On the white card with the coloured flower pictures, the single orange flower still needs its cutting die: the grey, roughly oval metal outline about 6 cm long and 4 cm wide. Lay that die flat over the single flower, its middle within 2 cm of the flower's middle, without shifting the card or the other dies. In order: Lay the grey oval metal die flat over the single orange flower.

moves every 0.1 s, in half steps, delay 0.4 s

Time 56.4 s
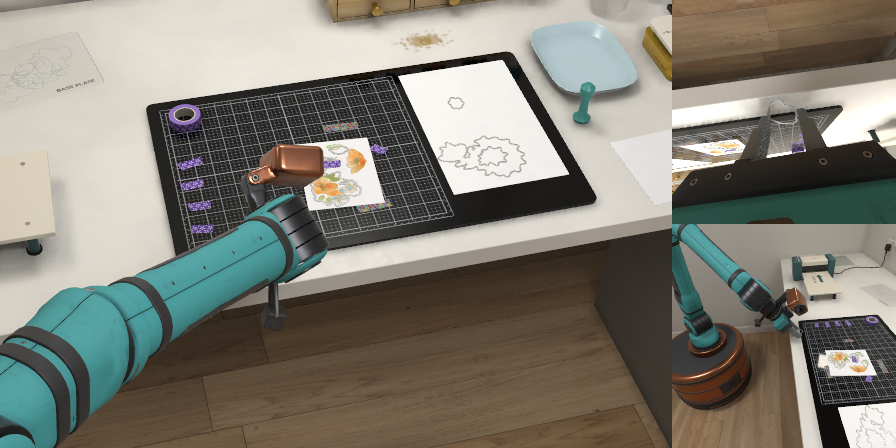C546 R475781498477580556407500462038

R509492520
hold
hold
hold
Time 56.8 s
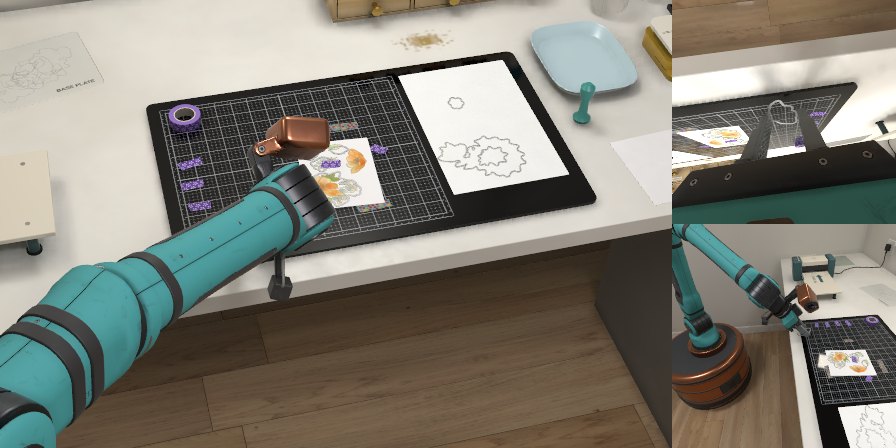C546 R478778508477580555407500462038

R508492509501506498500
R518486523500510500500
R532480540500516500500
R542480550500522500500
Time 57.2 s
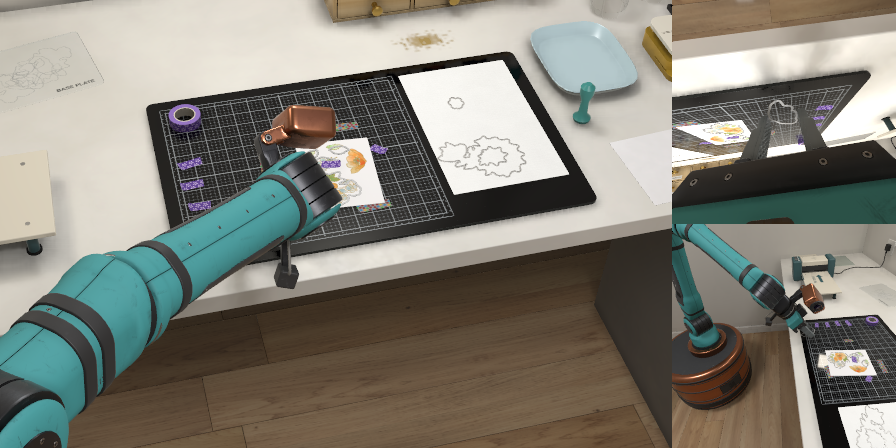C546 R479777509477580556407500462038

R551478563498528499500
R560480575498532499500
R569484586498534499500
R574488593498538499500
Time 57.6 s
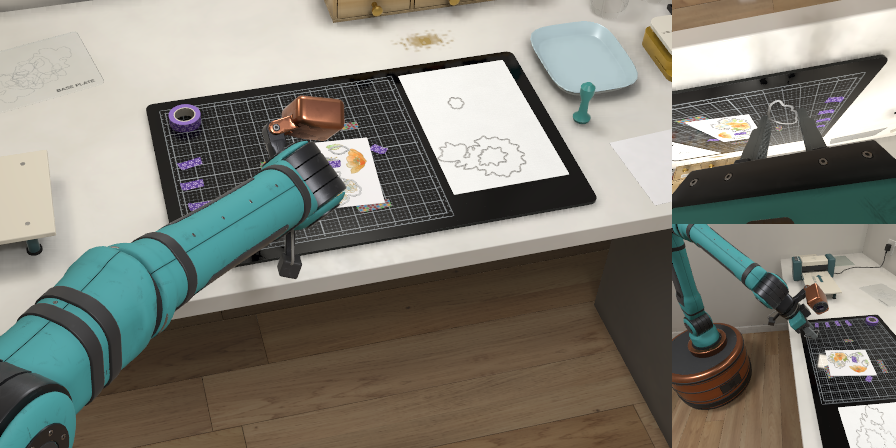C546 R482775514481580557405500468038

R577492595498540499500
R575498594498540499500
R569506586500536497500
R561510577501532498500
